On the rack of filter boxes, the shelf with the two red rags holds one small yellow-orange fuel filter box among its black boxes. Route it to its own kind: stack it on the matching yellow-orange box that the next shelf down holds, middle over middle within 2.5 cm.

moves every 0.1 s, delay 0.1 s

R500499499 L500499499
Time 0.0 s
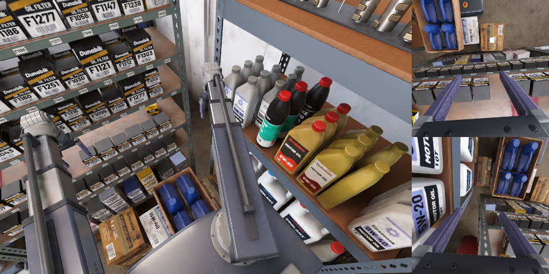C554 R503676416500600500418500442080e506613391 L365676346500600500418500442080e379613325

R486499491502496500500 L501499498
R465499478504490500500 L502499496
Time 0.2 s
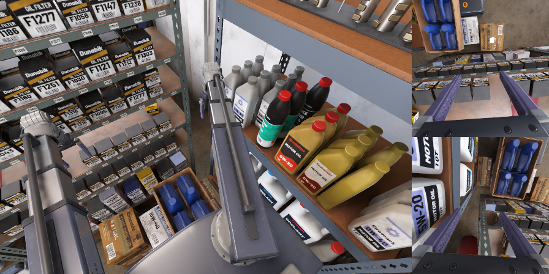C554 R501676415500600501420500440080e504613389 L365676346500600500418500442080e379613325

R451498471508482500500 L503499495
R448496474513475500500 L503499494
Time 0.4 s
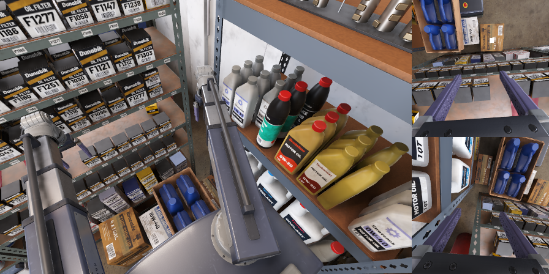C554 R491676409500600506428504431080e496613380 L365676345500600500418500442080e380613324

R451494480517470499500 L503499494
R458492486518469497500 L503499495
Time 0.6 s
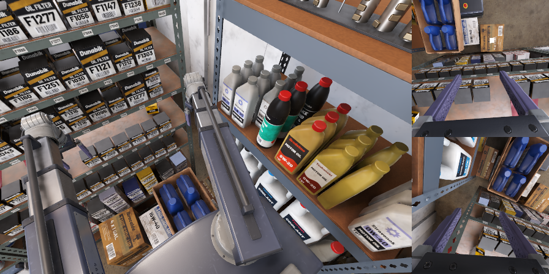C554 R482675405498599514439511421080e493613375 L366676344500600500418500442080e380613324

R462489490519469495500 L503499495
R466487494519470493500 L504499495
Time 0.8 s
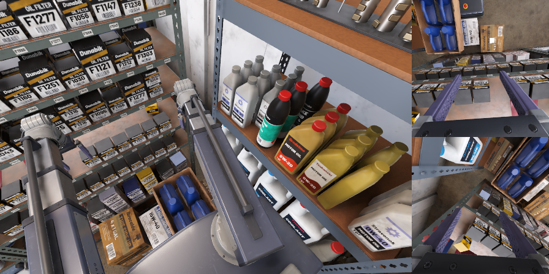C554 R474674402497596527460524412080e486613364 L367676343500600500418500442080e381613323

R470485496519471491500 L504499495
R472482497519471489500 L504499495
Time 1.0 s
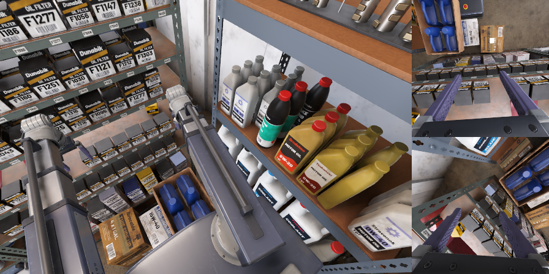C554 R465670401494591542486541410080e480613353 L368676342500600500418500442080e382613321

R474480498519472488500 L503499495
R475478499519473486500 L503499495
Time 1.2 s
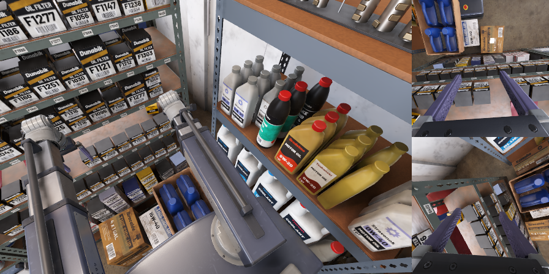C554 R461667401493586551504551414080e479613349 L368676341500600500418500442080e382613321

R476477500520475484500 L503499495
R477475501520476483500 L504499495
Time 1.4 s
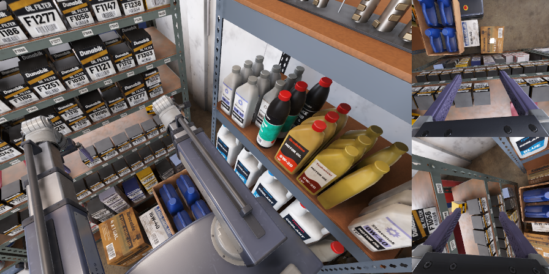C554 R454662401491577563531563429080e474613340 L369676340500600500418500442080e383613319

R478473501520477482500 L504499495
R478472501520477480500 L504499495
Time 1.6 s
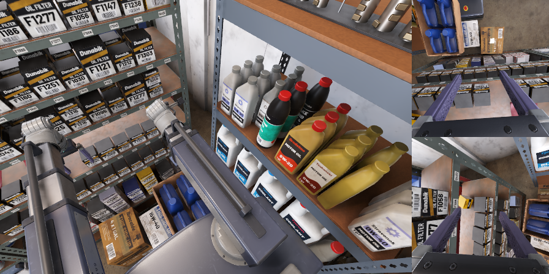C554 R451658401489571570546566441080e473613338 L370676339500600500418500442080e384613319

R478471501520479479500 L503499496
R478469502521481478500 L501499498
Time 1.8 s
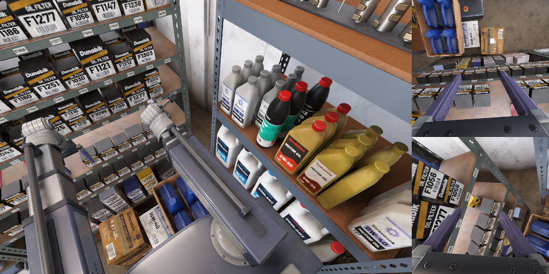C554 R446652401487561578565565460080e471613334 L370676338500600500418500442080e385613318

R478468502521482477500
R479468501521483476500
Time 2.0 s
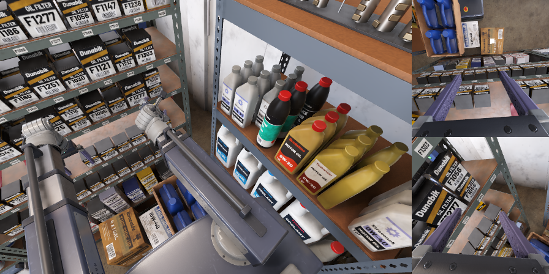C554 R441646401485551585579557479080e468613331 L370676338500600500418500442080e385613317

R480466501521485475500
R479465501522487475500
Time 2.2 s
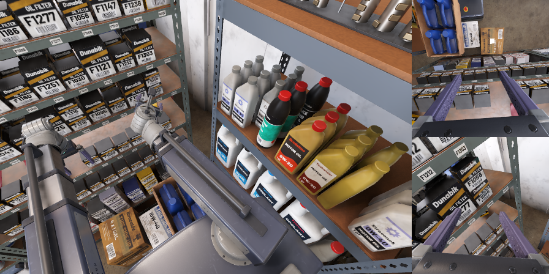C554 R436637402482538591592539502080e465613327 L370676338500600500418500442080e385613317

R479464502522488475500
R479464502522490474500
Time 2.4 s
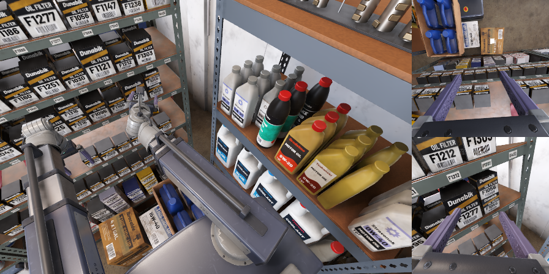C554 R432632402481529594596525512080e463613327 L370676338500600500418500442080e385613318

R484472502517493480500
R493485501509497491500
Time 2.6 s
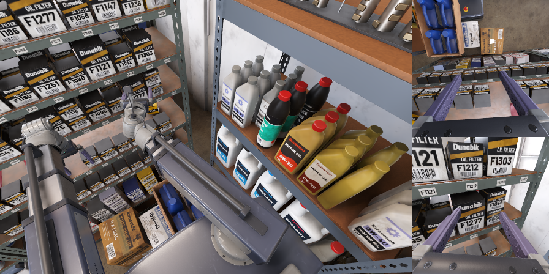C554 R428625402479518596598504521080e461613326 L370676338500600500418500442080e385613318

hold
hold
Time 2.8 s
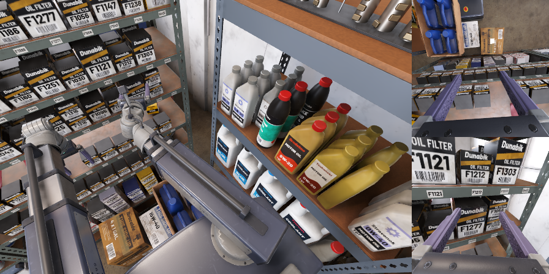C554 R427623402478515596597499522080e460613326 L370676338500600500418500442080e385613318

hold
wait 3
R501499500
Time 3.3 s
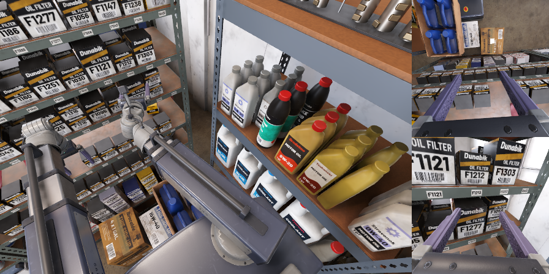C554 R427623402478515596597500522080e460613326 L370676338500600500418500442080e385613318

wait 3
R500501500 L501500499
R500504500e500504500 L501503499e500504499
R500508500e500509500 L500508500e500509500
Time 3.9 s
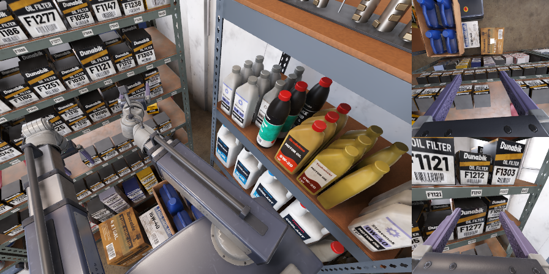C554 R427623402478515596597500522080e460613326 L370676338500600500418500442080e385613317

R501512500e501513500 L500513500e500513500
R501516500e501517500 L500516500e500517500
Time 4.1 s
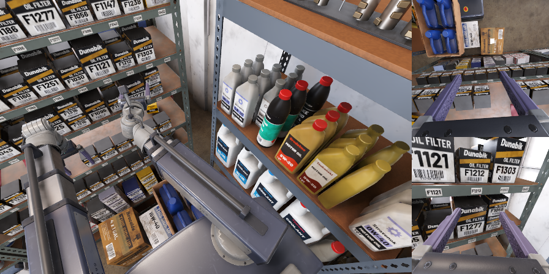C554 R427623402478515596597500522080e460613326 L370676338500600500418500442080e385613317

R500521500e500520500 L500520500e500520500
R500525500e500522500 L500524500e500522500
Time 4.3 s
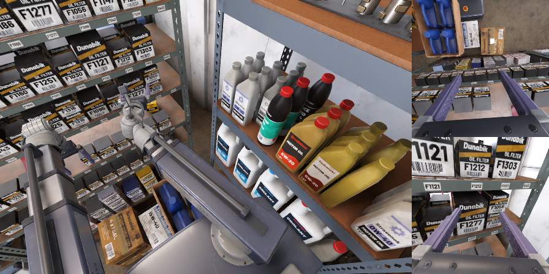C554 R427623402478515596597500522080e460613326 L370676338500600500418500442080e385613317

R500528500e500523500 L500528500e500523500
R501528499e500522500 L500529500e500522500
